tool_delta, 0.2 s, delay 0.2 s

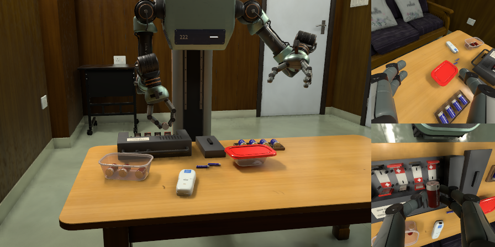R -82 312 1238, 25 96 -10, 96 -24 15, 20, tips 0 -18 145, 12 19 147, -12 19 146. L 356 137 1157, -44 56 -70, -85 0 53, 106, tips 0 62 145, 12 -61 147, -12 -61 147. Base. Camera 420, 0 24 97, 100 0 0

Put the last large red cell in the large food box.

R409451498512492511485t500515494i500487495m500488496 L500500501500500500501t500500500i500501499m500500500 B500500500
